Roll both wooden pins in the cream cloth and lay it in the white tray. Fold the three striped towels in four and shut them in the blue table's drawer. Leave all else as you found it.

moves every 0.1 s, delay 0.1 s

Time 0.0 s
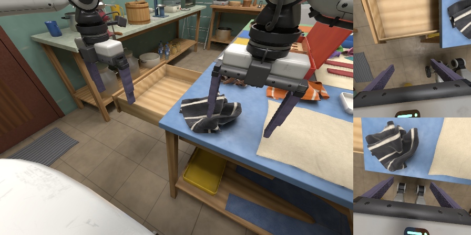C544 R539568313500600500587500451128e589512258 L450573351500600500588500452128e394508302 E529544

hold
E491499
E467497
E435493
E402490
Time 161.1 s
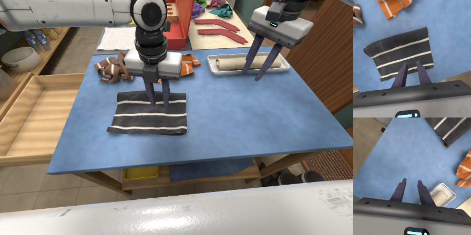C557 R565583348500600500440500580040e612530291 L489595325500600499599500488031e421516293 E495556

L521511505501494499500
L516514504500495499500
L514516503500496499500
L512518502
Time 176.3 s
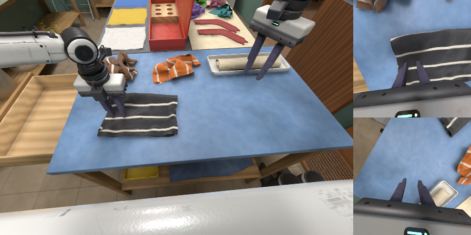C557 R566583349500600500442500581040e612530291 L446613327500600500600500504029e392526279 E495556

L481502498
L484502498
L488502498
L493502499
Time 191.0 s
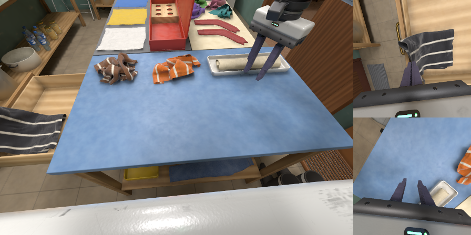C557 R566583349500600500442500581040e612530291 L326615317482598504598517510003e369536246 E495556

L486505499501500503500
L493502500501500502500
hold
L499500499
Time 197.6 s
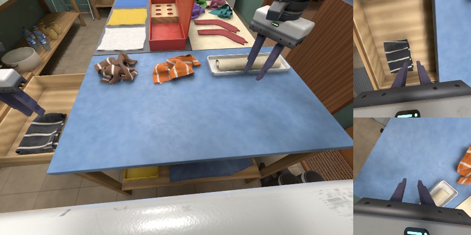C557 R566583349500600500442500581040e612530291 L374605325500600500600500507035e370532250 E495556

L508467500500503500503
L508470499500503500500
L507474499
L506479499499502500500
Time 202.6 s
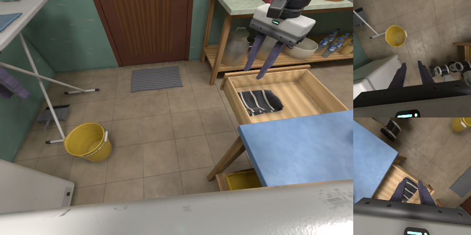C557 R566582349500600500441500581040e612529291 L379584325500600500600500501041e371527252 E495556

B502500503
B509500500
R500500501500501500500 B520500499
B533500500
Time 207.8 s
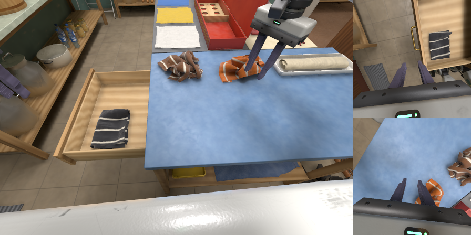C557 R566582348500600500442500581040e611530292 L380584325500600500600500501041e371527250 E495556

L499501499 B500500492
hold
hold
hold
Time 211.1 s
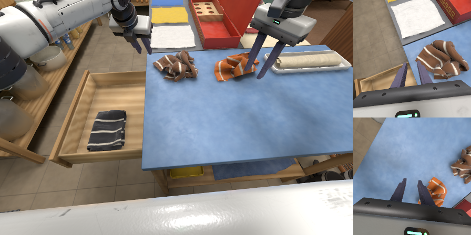C557 R566582349500600500442500581040e612529291 L469592398509587549599499484035e431534298 E495556

L511519513503501500497
L510523512503501500500
L507524509
L504521506502500500500
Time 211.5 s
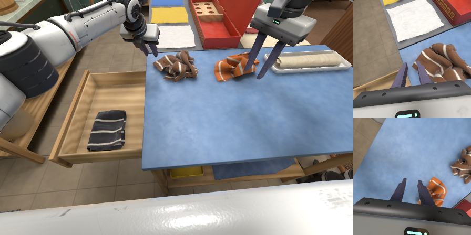C557 R566582349500600500442500581040e612529291 L473600403509585552599500483032e438538298 E495556

L502518503
L501517501
L501513501
L500510500
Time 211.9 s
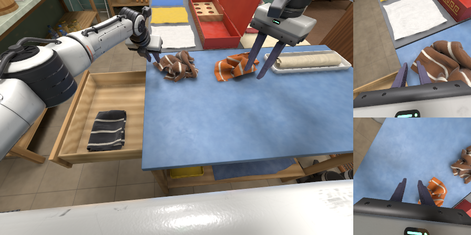C557 R566582349500600500442500581040e612529291 L474609405509584554599500483032e444544298 E495556

L500505500
hold
L500501500
hold
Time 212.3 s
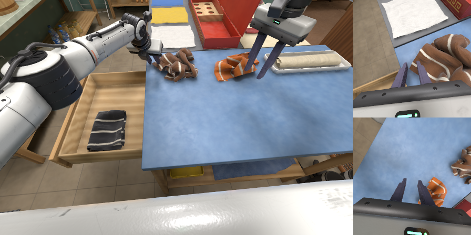C557 R566582349500600500442500581040e612529291 L474611405509584554599500483032e445545298 E495556

hold
hold
hold
hold
L501501499500500500490
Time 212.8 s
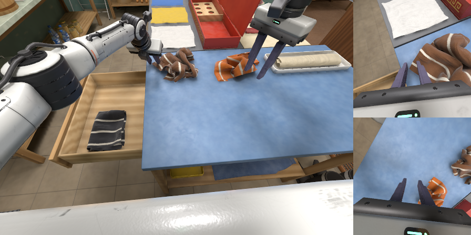C557 R566582349500600500442500581040e612529291 L474611405509584554599500483032e445545298 E495556

L503501499500500500479
L505501499
L506501499500500500468
L505501499
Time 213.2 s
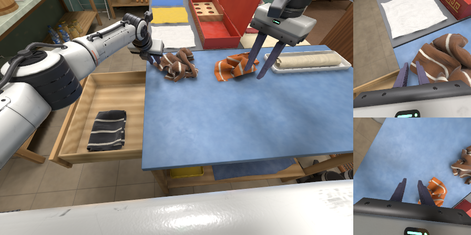C557 R566582349500600500442500581040e612529291 L476611404510584554599500483015e445545298 E495556

L503501500
hold
hold
hold
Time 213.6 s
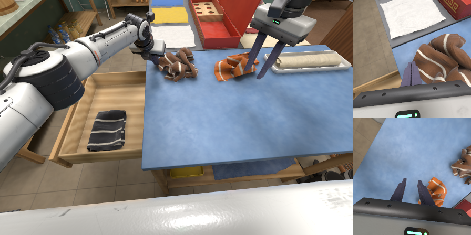C557 R566582349500600500442500581040e612529291 L477611404510584554599500483001e446545298 E495556

hold
R500500499500501501500 L499495498499501501500
R501500498500503502503 L498488495499502501500e484489501
R502500497500504502500 L497480494500502501500
R501500496499505503500 L497477493500503501500
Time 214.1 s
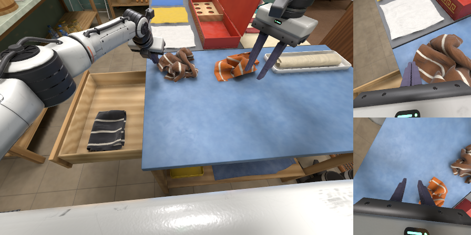C557 R566582348498600500444499583040e613530291 L476607403510584553598501481001e443543298 E495556

R501500496499505504500 L497475492500504501500
R501500496499505504504 L497474491499504501500
R501500495499506504500 L498473490499504502500
R501500495500506504500 L500472490500505502500
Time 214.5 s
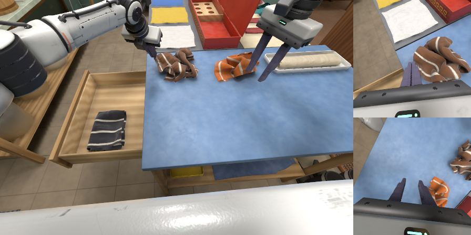C557 R566582346493600499451497587044e615531289 L475596399511585552597502476001e433537298 E495556

R499500494499505505500 L501472488500506502500
R498501493499505506503 L501471486499506502500
R498502493498505507500 L502470483499507502500e486479496
R498502492498505508500 L503469480499509503500e484480494
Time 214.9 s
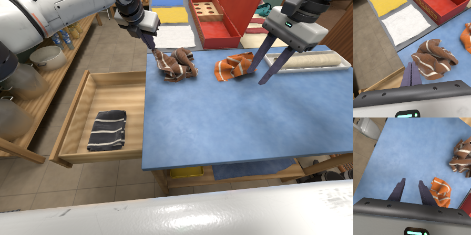C557 R566582343483599498460495591047e620532284 L476581392513585551594506466001e424527296 E495556

R497502491498505509500 L504468478499510503500e484483493
R497503490497505510500 L504467476500510503500e485481493
R497504491497505511500 L504466474500510503500e486482493
R497504491497505511503 L504465473499511503500e488484493
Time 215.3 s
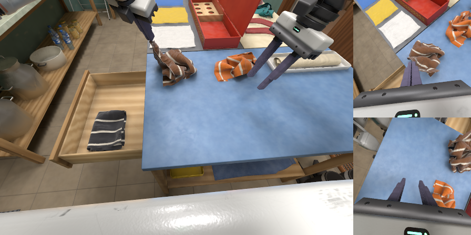C557 R565583339470595497467493594047e623534280 L477569383516586549588510454001e419521294 E495556

R497503490497505511500 L504466472499512503500e490482493
R496504490497505511505 L505467471499512503500
R496504491497505511500 L505467471499512503500
R496503492497504511500 L505468472499512503500
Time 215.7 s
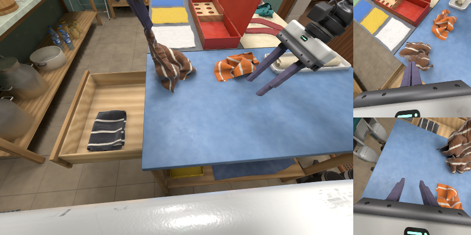C557 R563585335452588495477493597052e629537272 L480551369521587545576514437001e412512289 E495556

R496503492497504511500 L504471473499511503500
R496503493497503510500 L505472474499511502500
R497503494497502509500 L505474475499510502500
R497503495498502508503 L504477477499510501500
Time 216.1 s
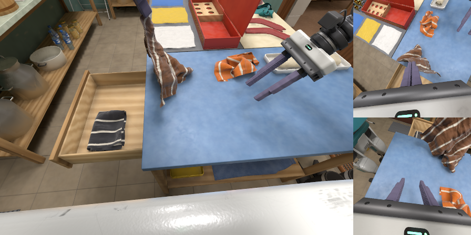C557 R562586332440580494482494598052e631539267 L481540358525588541565516426001e411508287 E495556

R496502496498502507500 L504479478500510501500
R495502496498502506504 L504480478500510501500e496490493
R494502497498502506500 L504481478500510500500
R494502496498501507500 L504481478500510500500
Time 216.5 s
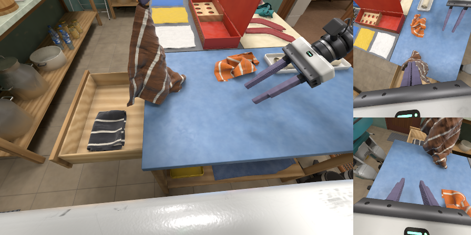C557 R560587330432573494486495599056e632540264 L483531348529588537553517417001e409504284 E495556

R493501497498501507500 L504482479500510500500
R492502496498501506500 L505482478500510500500
R492502496498501505500 L505483478501510500500
R491501497499501505500 L504483479501510500500
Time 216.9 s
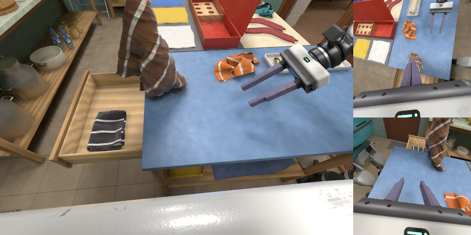C557 R556588328424565493488497599056e633542263 L486521337535588532538518409001e407501281 E495556

R491501497499501506503 L504484480501510500500
R492502497498501506500 L504485481501509500500
R492502497498501505500 L504486482501508500500e498493495
R492501498499501504500 L503487484501508500500
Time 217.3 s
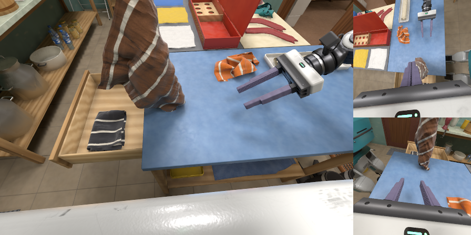C557 R553589327420559493490499599056e633542262 L487515330539587529527520406001e407499280 E495556

R493501498499501503500 L503489485501507500500
R494501499499500503500 L503491487500506500500
R495501499499500503500 L502492490500505500500
R497501499499500503500 L502494492500504499500
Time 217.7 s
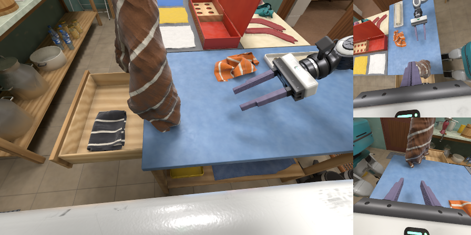C557 R549589326417555492490500600059e633544262 L488511323542587526517521404001e406497279 E495556

R498500499 L501496495500503500500
L500499499500501500500
hold
hold
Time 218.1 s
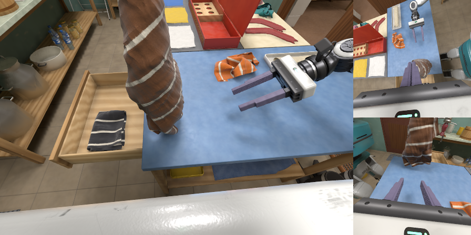C557 R549590326415553492491500600059e633544262 L489509322543587525514521403001e406497279 E495556

hold
hold
hold
hold
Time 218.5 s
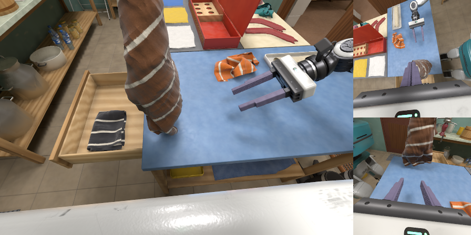C557 R549589326415553492491500600059e633544262 L489509322543587525514521403001e406497279 E495556

hold
hold
hold
hold
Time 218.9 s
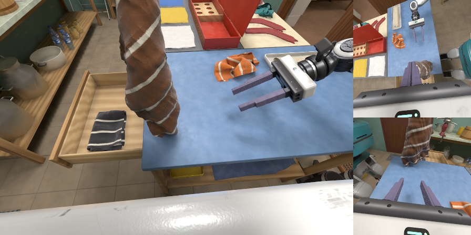C557 R549589326415553492491500600059e633544262 L489509322543587525514521403001e406497279 E495556

hold
hold
hold
hold
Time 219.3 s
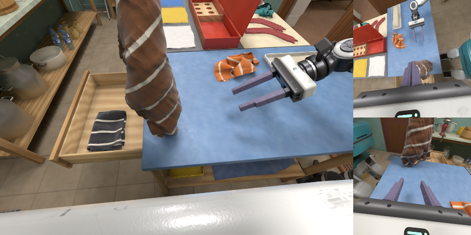C557 R549589326415553492491500600059e633544262 L489509322543587525514521403001e406497279 E495556

hold
hold
hold
hold
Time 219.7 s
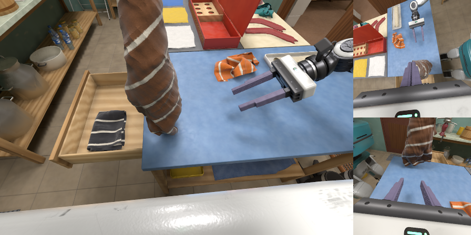C557 R549589326415553492491500600059e633544262 L489509322543587525514521403001e406497279 E495556

hold
hold
hold
hold
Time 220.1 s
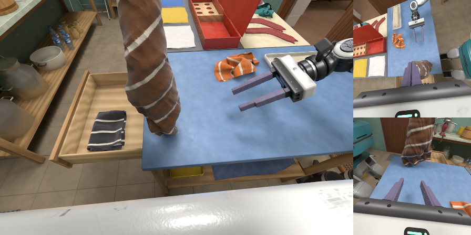C557 R549589326415553492491500600059e633544262 L489509322543587525514521403001e406497279 E495556

hold
hold
hold
hold
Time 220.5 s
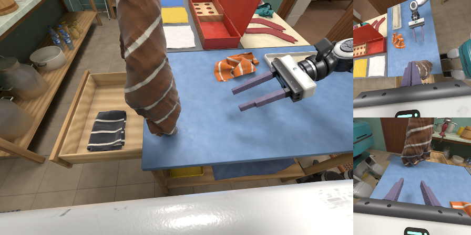C557 R549589326415553492491500600059e633544262 L489509322543587525514521403001e406497279 E495556

hold
hold
hold
hold
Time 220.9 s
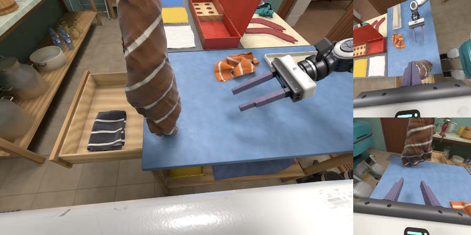C557 R549589326415553492491500600059e633544262 L489509322543587525514521403001e406497279 E495556

hold
hold
hold
hold
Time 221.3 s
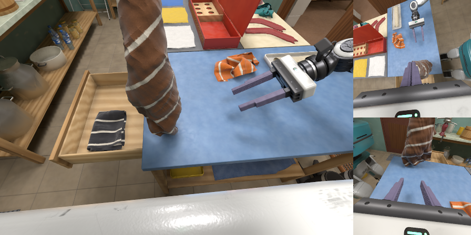C557 R549589326415553492491500600059e633544262 L489509322543587525514521403001e406497279 E495556

hold
hold
hold
hold
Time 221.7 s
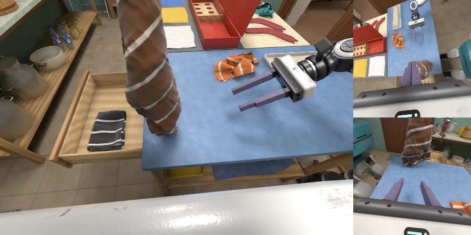C557 R549589326415553492491500600059e633544262 L489509322543587525514521403001e406497279 E495556

hold
hold
hold
hold
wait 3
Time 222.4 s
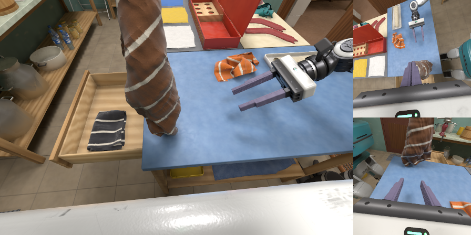C557 R549589326415553492491500600059e633544262 L489509322543587525514521403001e406497279 E495556

hold
hold
hold
hold
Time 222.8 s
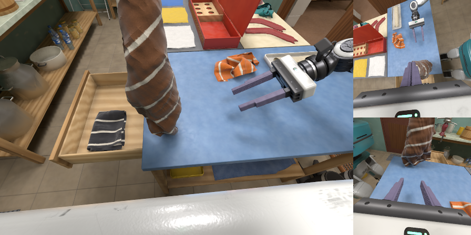C557 R549589326415553492491500600059e633544262 L489509322543587525514521403001e406497279 E495556

hold
hold
hold
hold
hold
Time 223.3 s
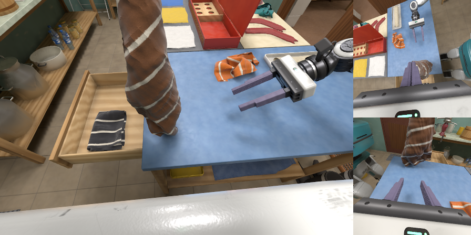C557 R549589326415553492491500600059e633544262 L489509322543587525514521403001e406497279 E495556

hold
hold
hold
hold
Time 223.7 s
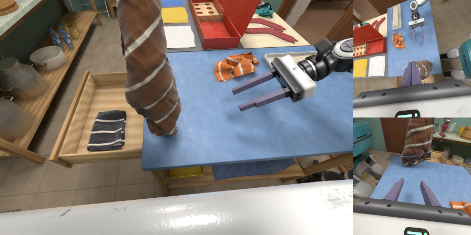C557 R549589326415553492491500600059e633544262 L489509322543587525514521403001e406497279 E495556

hold
hold
hold
R500499499 L500500499501502501500
R500498499 L500500499502504501500
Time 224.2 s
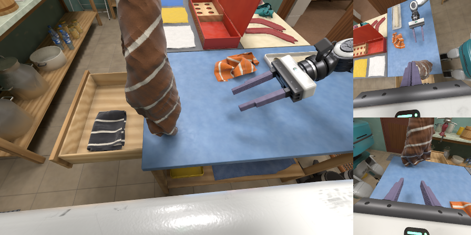C557 R549589326415553492490500600059e633544262 L489509322543587525514521403001e406497279 E495556

R500498499500501500500 L499499499503505501500
R499498498500501501500 L499499499503505501500
R499497498 L499500499503505502500
R500497498500500501503 L499500499503506502500
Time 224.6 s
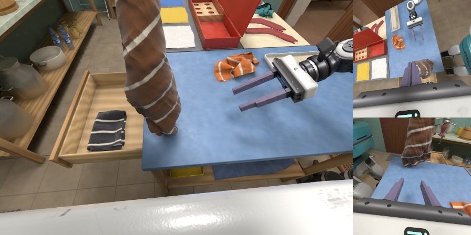C557 R549588325415552493491500600059e634544261 L489509321543586525506525403001e406497279 E495556

R499497498 L500500499503507502500
R499497498 L499500499503508502500
R499496498500500501500 L499499499504508502500
R499496498500501501503 L499499499504508502500
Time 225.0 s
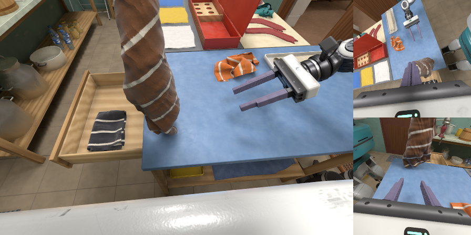C557 R548587324415551493491500600062e634543260 L488509321543587525495530405001e406498279 E495556

R499496498500501501500 L499500498504508503500
R499496498500500501500 L499500498505509503500
R500496497500500501500 L499499499505509503500
R499495497500500501500 L499499499504509503500e499499498
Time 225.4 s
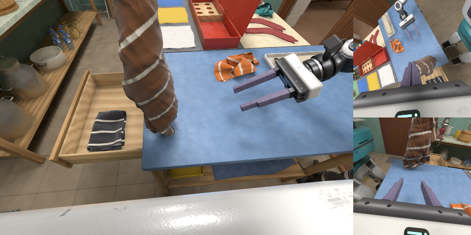C557 R548585323414550493492500600062e634543259 L488509320543587525481536409001e406499280 E495556

R499495497500500501500 L499500499504510503500
R499495497500500502500 L498499499505510502500
R499495497 L499499498505509502500
R499495497500501501500 L499500498505509503500
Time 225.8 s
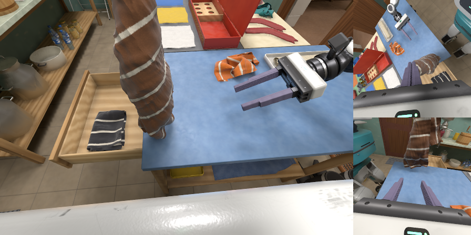C557 R547583322413548494493500600062e635542258 L487509320543586525467541415001e406499279 E495556

R499495498500501501500 L499500498505510503500
R499496497 L499500498505510503500
R498495497500500502500 L498500499505510503500
R499494497 L499500499505510503500
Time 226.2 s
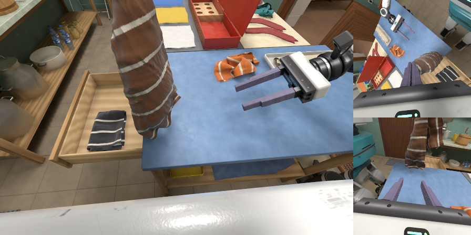C557 R547581321412547494493500600062e636541256 L486509319543587525453546425001e405499280 E495556

R499495497500501501500 L499499498505510503500
R499494497500501501500 L498499498505511503500
R499494496500500502500 L498500498506512503500
R499494497 L498500498506512504500
